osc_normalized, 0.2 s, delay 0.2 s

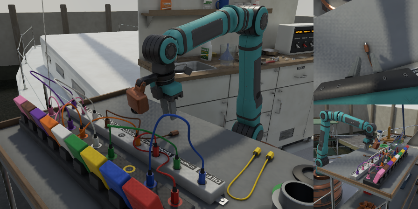R 662 -192 85, -17 8 -98, 44 90 0, 28. Camera 1389 131 436, -83 -42 -37, -46 89 0

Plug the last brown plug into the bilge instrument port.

[0.000, 0.000, 0.000, 0.000, 0.000, 0.000, 0.48]
